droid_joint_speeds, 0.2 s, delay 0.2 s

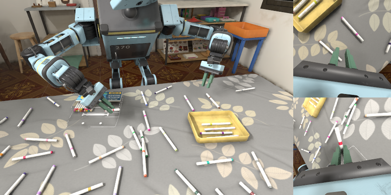R joints 117 50 -76 97 101 -55 -4, 645 -158 526, 17 64 -75, 69 -62 -37, 10. L joints 90 76 -44 117 85 -76 -24, 543 358 529, 21 -25 -95, -86 -50 -6, 20. Torso joints 42. Base. Camera 1250 -122 993, -81 17 -57, 21 98 0

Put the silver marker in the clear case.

[0.17, 0.00, -0.15, 0.11, -0.38, -0.27, 0.94, 1.00, -0.07, 0.18, 0.00, -0.47, 0.04, -0.26, -1.15, 0.82, 0.000, 0.000, 0.000, 0.00]
